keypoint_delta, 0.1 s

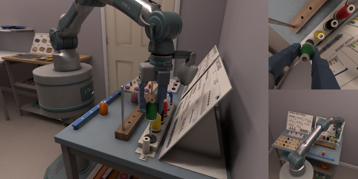R 76 254 475, -1 100 2, 99 1 13, 37. Base. Camera 395, 0 37 93, 100 -1 0

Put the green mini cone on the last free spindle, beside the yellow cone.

R500511497513500501488499497 B500500500
